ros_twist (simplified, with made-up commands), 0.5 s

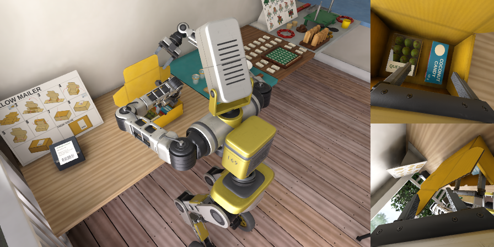R 578 -103 1039, -2 85 -53, -55 -45 -70, 66. L 465 -37 850, 41 0 -91, 0 -100 0, 100. Base. Camera -350 577 1773, 51 -47 -72, -69 -73 -1

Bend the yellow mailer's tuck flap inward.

right_twist: {linear: {x: -0.017, y: 0.067, z: -0.004}, angular: {x: 0.00, y: -0.76, z: 0.44}}
right_gripper: {position: 0.066}
left_twist: {linear: {x: -0.058, y: 0.013, z: 0.023}, angular: {x: 0.00, y: -0.31, z: 0.00}}
left_gripper: {position: 0.100}
cmd_vel: {linear: {x: 0.000, y: 0.000}, angular: {z: 0.000}}
